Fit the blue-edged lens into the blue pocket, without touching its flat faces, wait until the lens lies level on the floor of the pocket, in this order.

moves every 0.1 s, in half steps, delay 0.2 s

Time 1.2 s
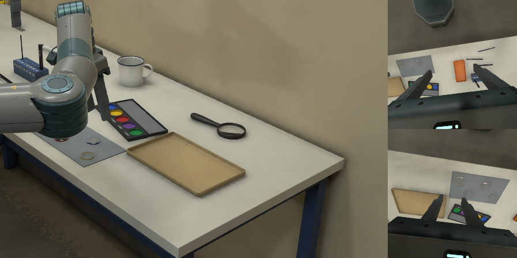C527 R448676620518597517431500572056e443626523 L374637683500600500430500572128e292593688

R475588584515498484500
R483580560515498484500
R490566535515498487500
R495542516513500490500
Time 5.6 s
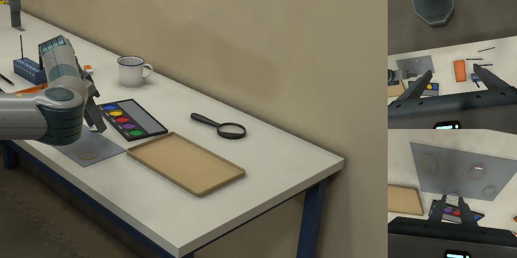C527 R444698648531590530430500572037e438640544 L374637683500600500430500572128e292593688

R509484629
R509488629
R509496621
R508500613
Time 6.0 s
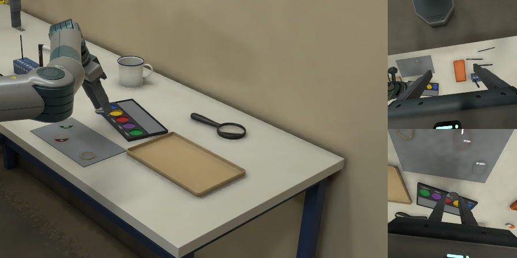C527 R445694669531590530430500572037e429636563 L374637683500600500430500572128e292593688

R507502589
R505502562
R503500532
R502500514
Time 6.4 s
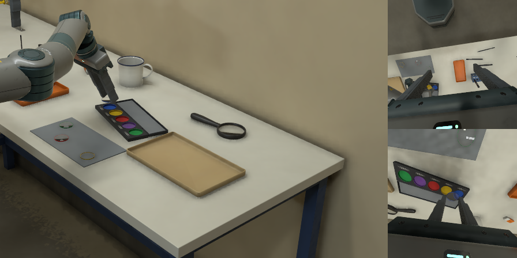C527 R447694688530590530430500572037e414634583 L374637683500600500430500572128e292593688

hold
R500498497
hold
hold
